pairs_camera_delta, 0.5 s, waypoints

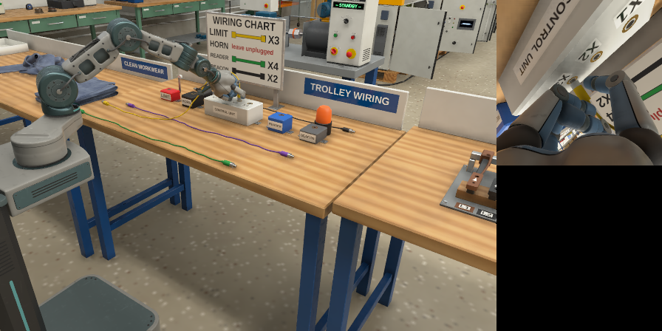R -43 -295 1681, 53 27 80, 41 -91 4, 0, tips 0 21 129, 23 0 158, 0 -19 96, -23 0 157. Base. Camera 1468, 0 -89 -46

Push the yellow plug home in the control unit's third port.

position x=+1 y=-23 z=-9 rotation rx=+5.4 ry=+2.2 rz=-3.6 thumb thumb_x=+0 thumb_y=+7 thumb_z=-8 index index_x=+0 index_y=+0 index_z=+0 middle middle_x=+0 middle_y=-5 middle_z=+3 ring ring_x=+0 ring_y=+0 ring_z=+0
